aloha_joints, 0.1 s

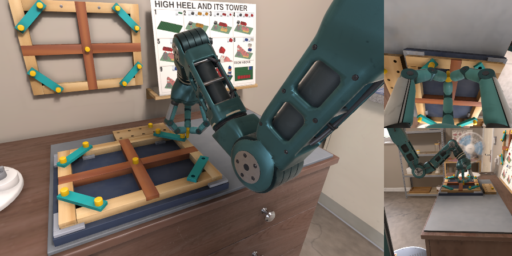R joints 17 16 114 -20 -95 -156, 463 -158 90, 1 0 -100, -65 76 -1, 10, tips 0 -12 136, 12 7 136, -12 7 136. Torso joints 738. Base. Camera 102 296 386, 55 -71 -44, -78 -62 3
[0.298, 0.287, 1.995, -0.358, -1.654, -2.718, 0.06, 0.000, -0.012, 0.136, 0.012, 0.007, 0.136, -0.012, 0.007, 0.136, 0.738, 0.000, 0.000, 0.000]

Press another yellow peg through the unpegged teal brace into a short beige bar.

[0.286, 0.172, 2.167, -0.368, -1.720, -2.732, 0.05, 0.000, 0.006, 0.120, -0.013, -0.007, 0.110, 0.013, -0.007, 0.111, 0.738, 0.000, 0.000, 0.000]
